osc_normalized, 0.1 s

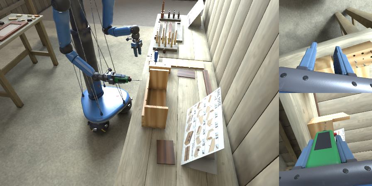R 435 -70 85, 85 53 0, 0 0 100, 46. L 327 237 120, 12 1 -99, 1 100 1, 40. Base. Camera 1227 -840 993, -46 56 -69, 78 63 -1

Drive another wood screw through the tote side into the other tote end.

[0.000, 0.000, 0.000, 0.000, 0.000, 0.000, 0.23, 0.000, 0.000, 0.000, 0.000, 0.000, 0.000, 0.15, 0.000, 0.000, 0.000]
